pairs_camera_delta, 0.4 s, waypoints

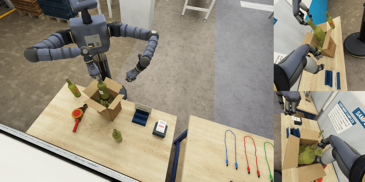R -305 -107 1046, 1 54 84, 49 73 -48, 21, tips 16 26 124, 24 63 126, 6 62 124, -10 43 56, -22 41 51. L -41 -95 1087, 3 54 84, 98 -19 8, 23, tips 15 -28 124, 23 -65 126, 6 -66 125, -10 -40 66, -22 -40 59. Base. Camera 1320, 1 -55 -84

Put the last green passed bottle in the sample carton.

R: position x=-1 y=+28 z=+41 rotation rx=-0.1 ry=+0.0 rz=-0.1 grip=-15 thumb thumb_x=+2 thumb_y=+27 thumb_z=-9 index index_x=-2 index_y=-16 index_z=-6 middle middle_x=+0 middle_y=-10 middle_z=-5 ring ring_x=+0 ring_y=+0 ring_z=+0 little little_x=+1 little_y=-1 little_z=+1 | L: position x=-1 y=-1 z=+0 grip=+1 thumb thumb_x=+0 thumb_y=+0 thumb_z=+0 index index_x=+0 index_y=+0 index_z=+0 ring ring_x=+0 ring_y=+0 ring_z=+0 little little_x=+0 little_y=+0 little_z=+0 | base forward=+0 left=+0 turn_left=+0.0
